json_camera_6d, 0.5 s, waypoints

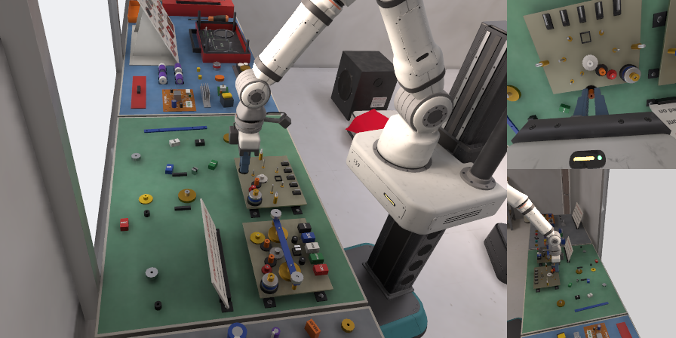R -25 -9 1047, -10 77 63, 11 64 -76, 11. Base. Camera 730, 10 -77 -63
{"arm": {"position": [-0.025, -0.009, 1.047], "rotation": [0.988, 0.006, 0.154, 0.114, 0.640, -0.760], "gripper": 0.011}, "base": [0.000, 0.000, 0.000]}

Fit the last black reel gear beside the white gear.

{"arm": {"position": [0.003, -0.016, 1.070], "rotation": [0.993, 0.031, 0.114, 0.068, 0.641, -0.764], "gripper": 0.000}, "base": [0.000, 0.000, 0.000]}
